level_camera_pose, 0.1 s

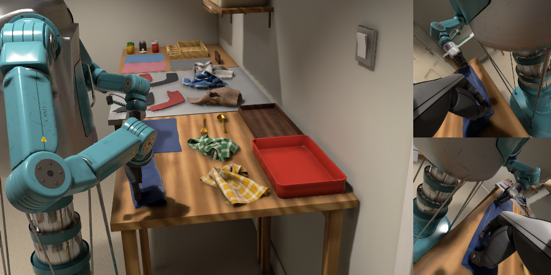R -206 574 1086, 0 100 -1, -19 1 98, 21, tips 15 22 124, 16 72 126, 6 44 74. L -260 574 1336, -13 99 -3, -20 0 98, 0, tips 12 -39 125, 16 -52 126, 6 -45 63. Base. Camera 603, -1 37 93, 100 3 0
R448644522500600499481501598021t500500500i500500500m500500500 L435644584487599497480500598000t500500500i500500500m500500500 B500500500

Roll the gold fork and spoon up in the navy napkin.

R448645522500600500481501598021i500500501 Lt505477492i504523490
